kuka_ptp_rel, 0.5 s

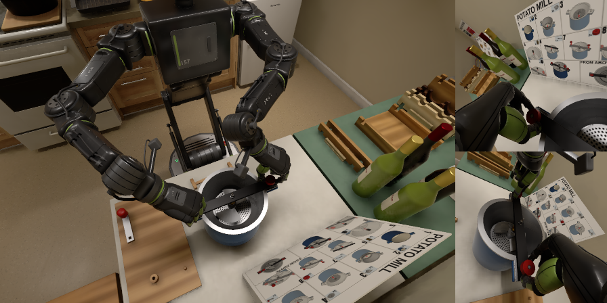R joints 85 41 -78 67 104 -65 -35, 612 -212 179, 0 1 -100, 55 84 1, 14, tips 14 26 124, 16 65 125, 7 44 69, -10 40 61, -21 40 55. L joints 92 -3 -91 52 57 -102 106, 617 32 178, 0 0 -100, -56 -83 0, 12, tips 15 -27 124, 15 -65 125, 6 -43 70, -10 -40 62, -21 -39 55. Torso joints 405. Base. Camera 849 -214 759, -53 24 -81, 41 91 0

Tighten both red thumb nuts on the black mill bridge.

R: PTP_REL {A1 5.51, A2 3.09, A3 -10.65, A4 18.59, A5 -33.86, A6 3.19, A7 69.71}
R: GRIP(0.0)
R: SET_thumb({thumb_x 1.4, thumb_y 5.1, thumb_z -1.4})
R: SET_index({index_x 0.3, index_y -5.3, index_z -1.4})
R: SET_middle({middle_x 0.1, middle_y 0.1, middle_z -3.8})
R: SET_ring({ring_x 0.1, ring_y 1.0, ring_z -2.4})
R: SET_little({little_x -0.8, little_y 0.9, little_z -3.4})
L: PTP_REL {A1 0.17, A2 16.13, A3 -0.18, A4 22.16, A5 -0.22, A6 23.19, A7 -30.49}
L: GRIP(0.0)
L: SET_middle({middle_x 0.1, middle_y -0.2, middle_z -4.3})
L: SET_ring({ring_x 0.5, ring_y -0.9, ring_z -3.2})
L: SET_little({little_x -0.8, little_y -1.1, little_z -3.4})
SET_torso({t1 2.5})
